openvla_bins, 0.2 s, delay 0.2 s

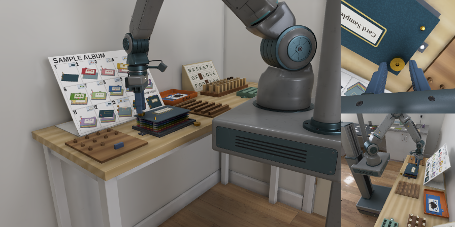R -106 -18 974, 4 96 28, -9 28 -96, 36. Base. Camera 338, -4 -96 -29

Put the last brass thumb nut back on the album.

148 124 128 126 60 109 102 128 128 128
